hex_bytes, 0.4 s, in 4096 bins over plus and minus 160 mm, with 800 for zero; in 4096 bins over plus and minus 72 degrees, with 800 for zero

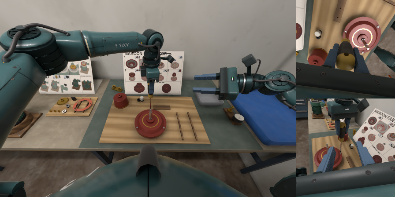R 191 245 332, -88 28 38, 29 -32 90, 50. L 13 318 392, 0 100 0, 12 0 -99, 32. Base. Head 0 45. Camera 1336, 0 70 71, 100 0 0

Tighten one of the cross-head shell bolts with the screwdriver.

8008008008008008008C480B7FB7FC7FB7FE2BAD4F800800800800800
